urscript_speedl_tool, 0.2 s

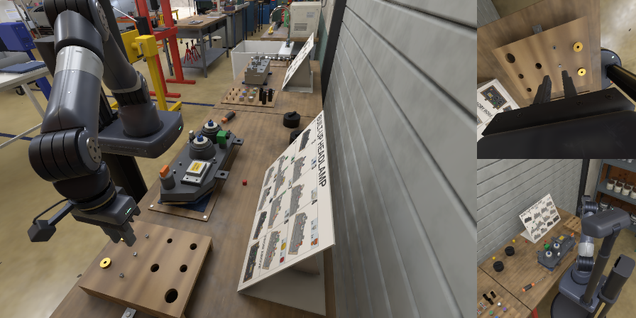R -257 417 263, 1 100 0, -97 1 26, 24. Base. Camera 1417, -2 63 78, 100 3 0

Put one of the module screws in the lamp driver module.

speedl(in_tool([0.157, 0.022, 0.052, 0.00, 0.00, 0.00]), a=5)
rq_move(199)
set_base([0.000, 0.000, 0.00])
